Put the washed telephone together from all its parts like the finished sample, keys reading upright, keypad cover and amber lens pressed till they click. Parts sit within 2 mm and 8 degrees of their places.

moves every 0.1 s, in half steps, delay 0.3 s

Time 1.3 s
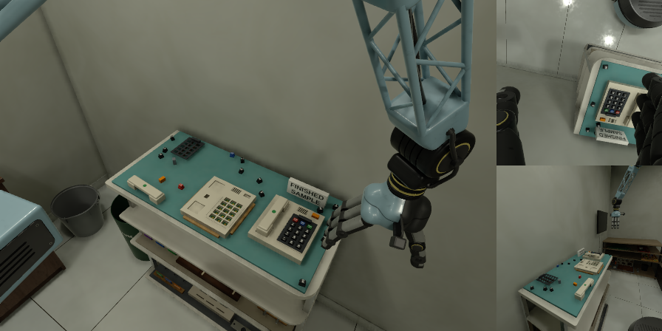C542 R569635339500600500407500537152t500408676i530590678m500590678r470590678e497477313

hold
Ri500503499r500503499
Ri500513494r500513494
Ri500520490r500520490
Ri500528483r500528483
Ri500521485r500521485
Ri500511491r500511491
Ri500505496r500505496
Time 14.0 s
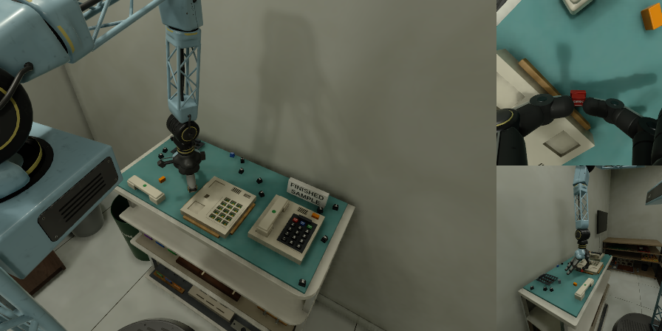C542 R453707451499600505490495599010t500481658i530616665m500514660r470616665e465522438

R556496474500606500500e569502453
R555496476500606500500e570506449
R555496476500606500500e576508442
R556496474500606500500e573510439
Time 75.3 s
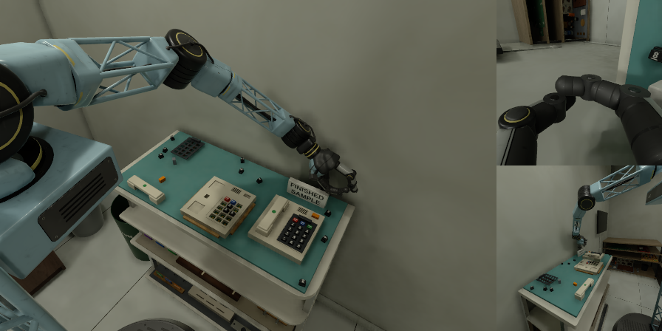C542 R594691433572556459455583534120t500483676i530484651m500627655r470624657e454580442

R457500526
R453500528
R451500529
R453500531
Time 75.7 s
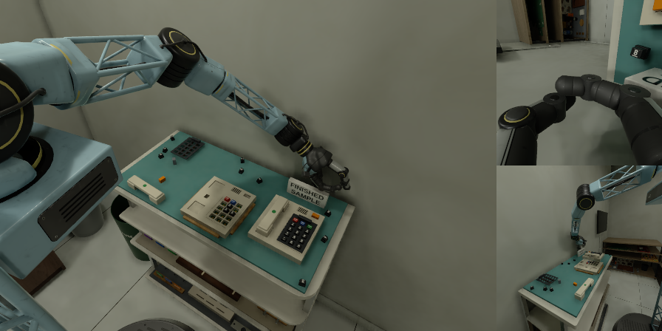C542 R587691437572556459455583534120t500483676i530484651m500626655r470624657e448579444

R453498531
R453498531
R453500531
R453500528
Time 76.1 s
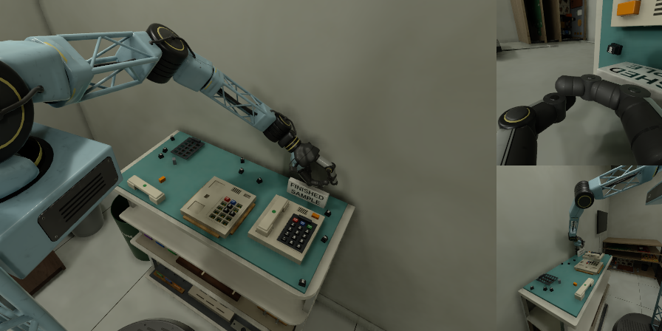C542 R577691444572556459456583534120t500483676i530484651m500626655r470624657e440578447

R453500528
R451500524
R449500517
R454498511499500502500
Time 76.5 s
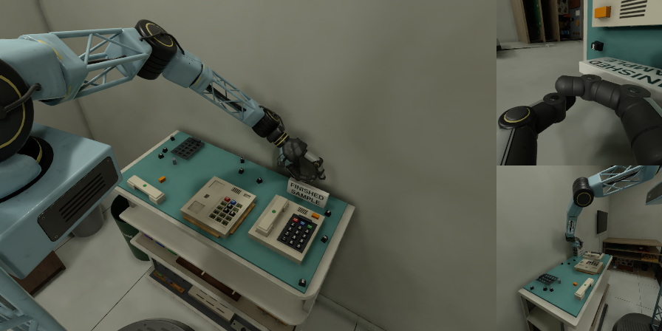C542 R567691450572556459456583534120t500483676i530484651m500626655r470624657e433576450

R464496509r500503497
R479492503499502504500
R498484496503500508500r500502498
R515470486511500515500e525432508
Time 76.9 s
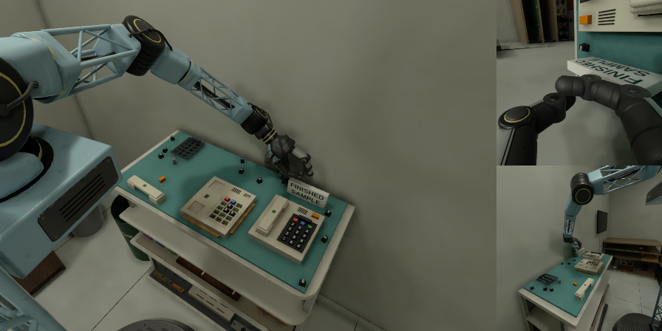C542 R557690453572556459455583534120t500483676i530484651m500626655r470624657e425574451

R522460477517500523500e547404506
R525456477519498527500e564386499
R519468484514498520500
R511482491508500512500e543440492
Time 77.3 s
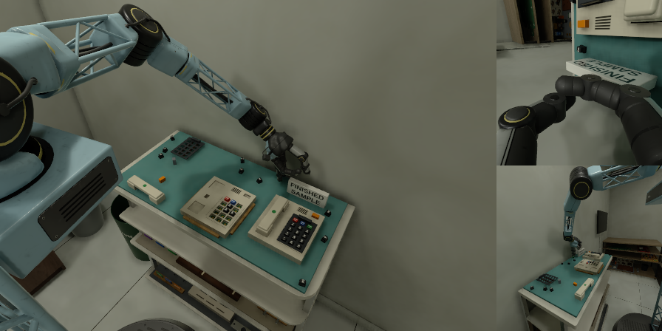C542 R557686452568563462449577538120t500483676i530484651m500626655r470625657e430561453

R501494498503500505500e525470495
R500496500e510488498
Re503498500
hold
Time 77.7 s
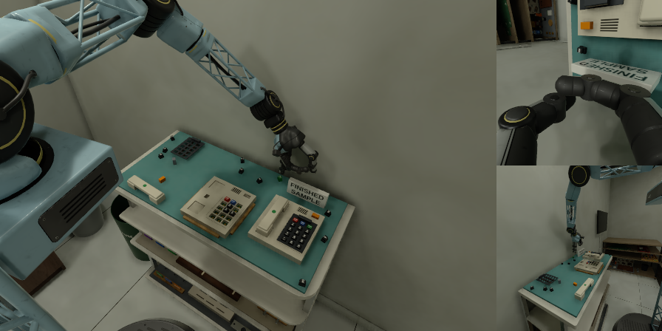C542 R560681449559574469440567543120t500483676i530484651m500626655r470624657e439547452

hold
Rt500481499i500539527m500462523r500500499
R499498502502498501500t500474491i500624518m500458523
R492498506505494507500t500480486i500634498m500463516r500501499
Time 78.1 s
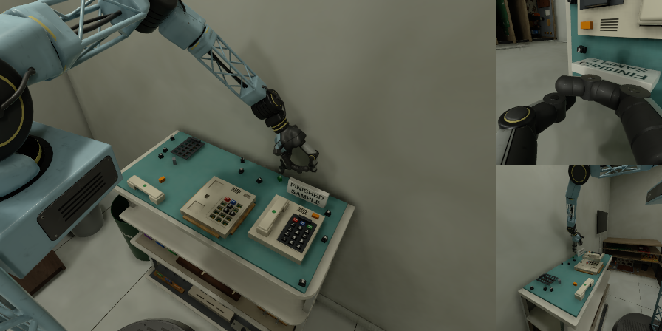C542 R560681449559574469440567544120t500483676i530484651m500626655r470624657e439547451

R483502514511490515500t500493483m500480504
R475508523516484524500t500502488m500487500e566422475
R468512531520478533500t500505493m500489500e590406459
R466514534521474537500m500490500e611410444
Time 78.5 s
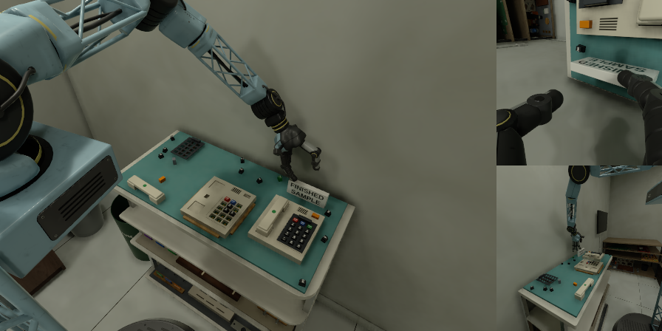C542 R559681450558577472436564543098t500463667i530604672m500584678r470621661e442542450

R469514534520476535500m500490500e620424434
R473516532518478534500m500489500e625444425
R473518532517478533500m500489500e625460418
R473518532515478534500m500489500e625476412
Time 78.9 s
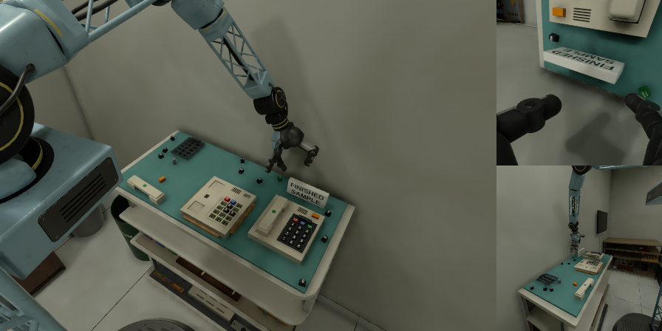C542 R551684456542590490418542539080t500467658i530624658m500570678r470622659e461525441

R471518533516476537500m500489500e619496413
R470522535516476540500m500488500e616514407
R476522532514478536500m500488495e597530420
R483518523511484528500t500500501m500488490e570532439
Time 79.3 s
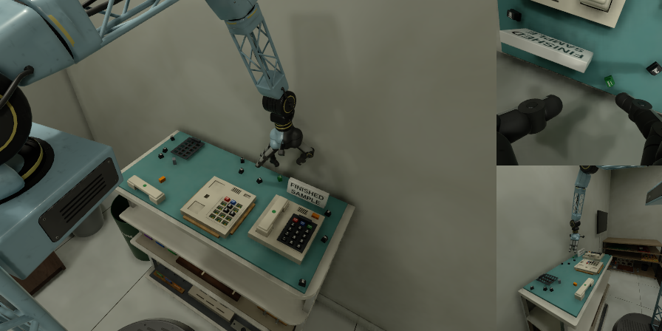C542 R545688463521598505406519528065t500468657i530624657m500557678r470622659e483520426

R488512514507490516500t500501501m500489486e544524461
R492506506m500490487
Rt500501501m500491492
Rt500502501m500490497
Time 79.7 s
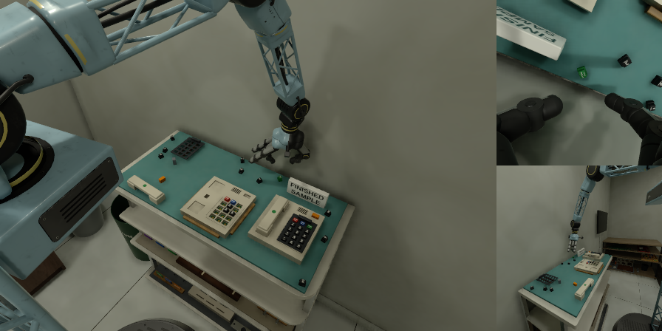C542 R540692469499599513401497516049t500468657i530624657m500540671r470622659e497526415

Rt500503501m500490499
Rt500504501m500490500
Rt500505501m500494500
Rt500503500m500496500
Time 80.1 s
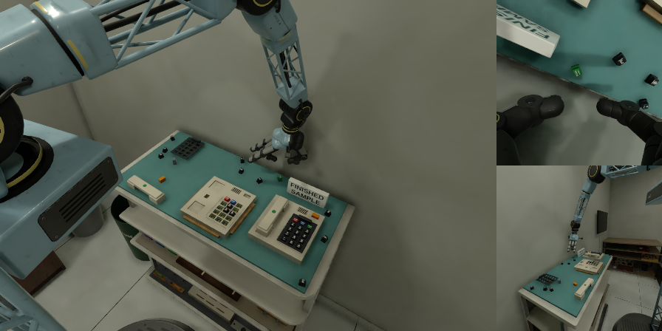C542 R539693470497599514401495515035t500470657i530624657m500528661r470622659e498526414

Rt500503500
Rt500503500
R500500500t500504500
Rt500503498i500498502m500492497r500501499
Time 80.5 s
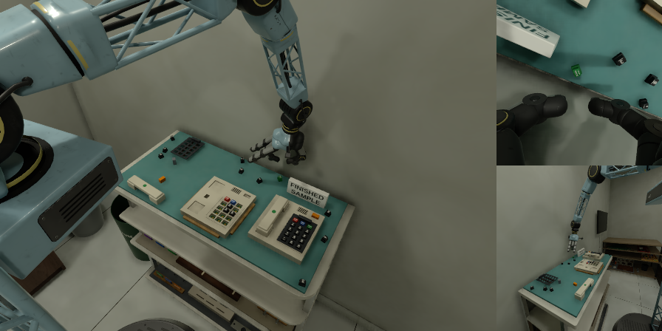C542 R539693470497599514401495515022t500474658i530624657m500520660r470622659e498526414

Rt500501500i500501500m500499500r500502498
Rt500501500m500501500r500503497
R500504500r500504496
R500518500
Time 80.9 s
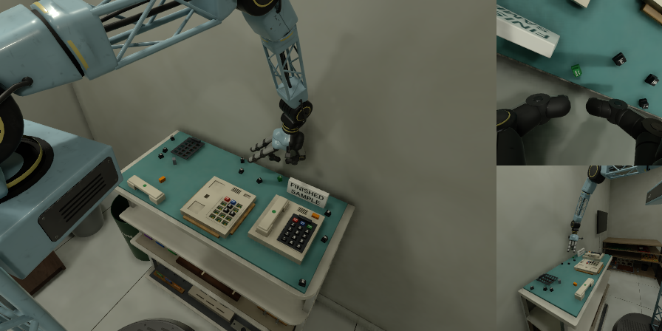C542 R539693470497599514401495515015t500478657i530624658m500516659r470621660e498526414

R499534502499498502500
R500550503r500503497
R499564502
R500572500
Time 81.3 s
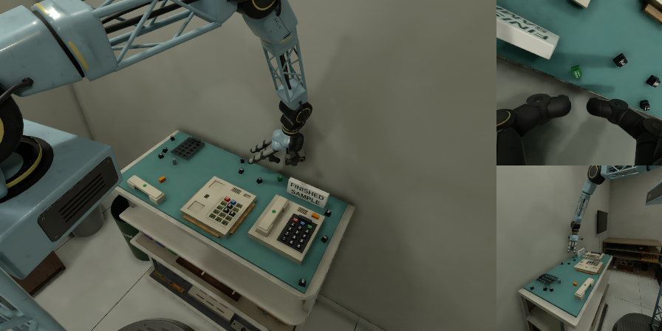C542 R539696470496599514401494514018t500478658i530624658m500519660r470622660e499530414

R500570500
R500550500r500503497
R500530500
R498514499
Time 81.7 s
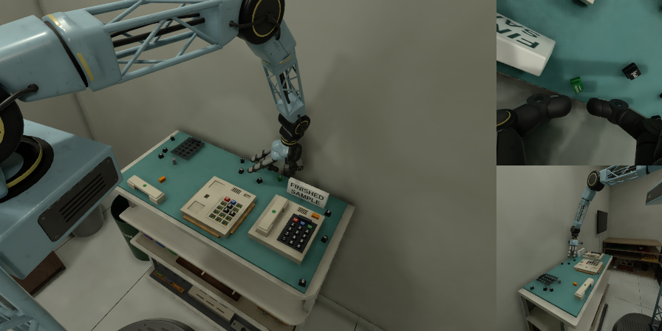C542 R539711470496599513401494514018t500478658i530624658m500519660r470621661e500544415

R498508499r500503497
hold
R500502500r500503497
Rr500503497
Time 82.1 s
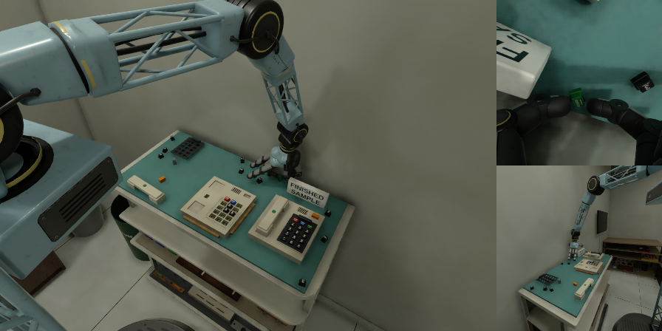C542 R539715470496599514401494514018t500478658i530624658m500519660r470619662e500548415

R500500500r500503497
Rt500502500m500498500r500507494
Rt500505500m500495500r500508493
Rt500505500
Rt500504500m500495500
Rt500504500m500495500
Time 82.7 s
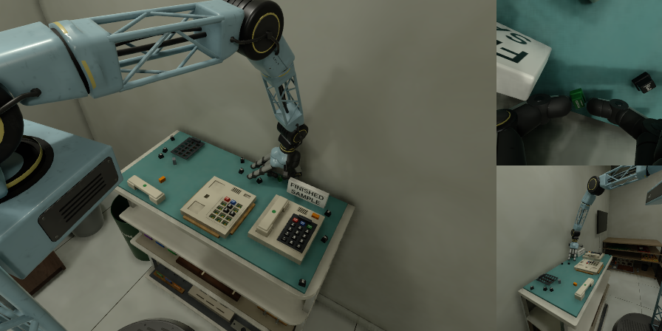C542 R539715470496599514401494514016t500479658i530624658m500518660r470619662e500548415

Rm500495500
Rt500499499m500499499
Rt500500498i500499501m500498498r500501499
Rt500501499i500498502m500497499r500499500
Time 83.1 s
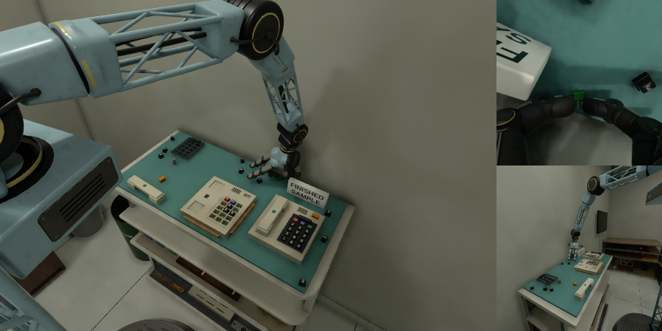C542 R539715470496599514401494514006t500484658i530624658m500513660r470622660e500548415

Ri500497502
Ri500497502r500500499
Rm500498499r500503498
Ri500496503r500504497
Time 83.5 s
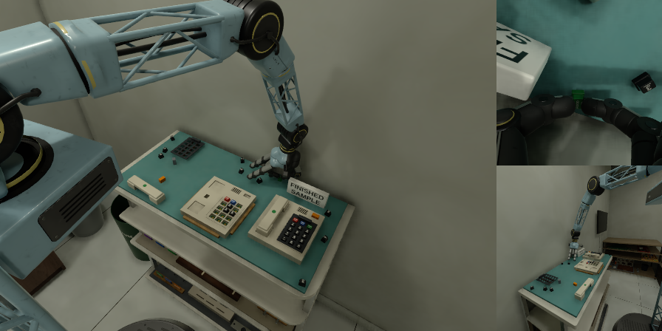C542 R539715470496599514401494514006t500483658i530622659m500512660r470618662e500548415

hold
R500498500
R497494497500498500500
R491486489500492500500
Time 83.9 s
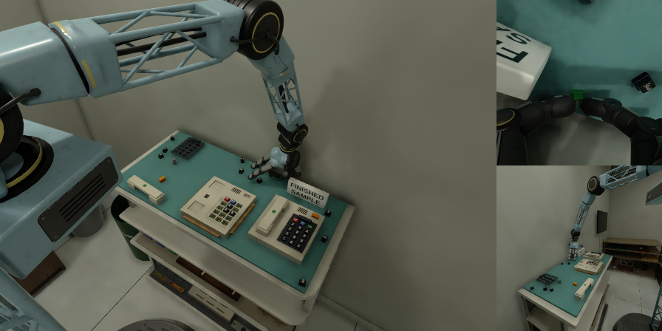C542 R539715470496599514401494514006t500483658i530618662m500512660r470618663e500548415

R480478480500484500500
R463468463502470501500
R448466447502460501500
R437470433500448500500
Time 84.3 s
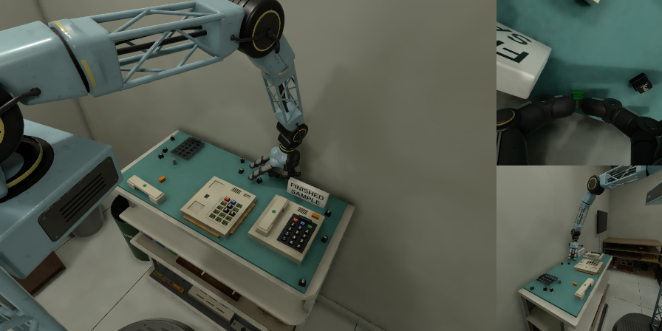C542 R537713469496599514401494510006t500483658i530616664m500512660r470619662e501544413

R425478425500440500500e526448457
R418486420499436502500e535460443
R418492417499436502500e535472443
R420496418499436502500e526482457
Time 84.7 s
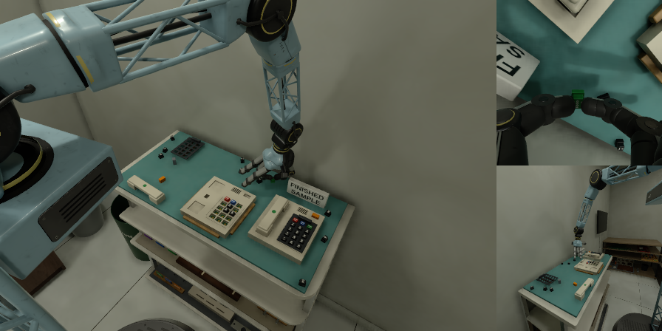C542 R526707457492599512403495478006t500483658i530616664m500512660r470620662e506532406

R422500422499438502500e520484464
R429504432499446502500e515492473
R443506443499454502500e509502487
R461508459499468502500e505506494
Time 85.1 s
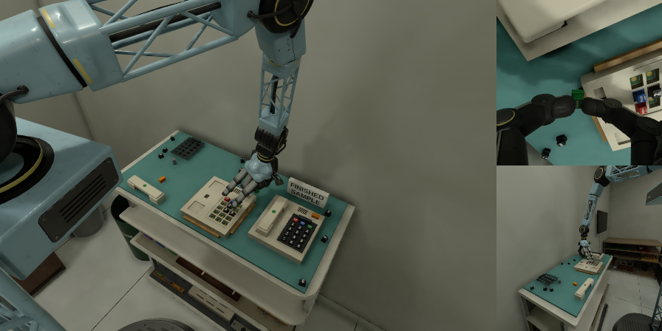C542 R509705440487599507423495436006t500483658i530616664m500512660r470620662e511527397

R475508476499482502500e505506494
R486506488499492502500e506508492
Re505506494
hold
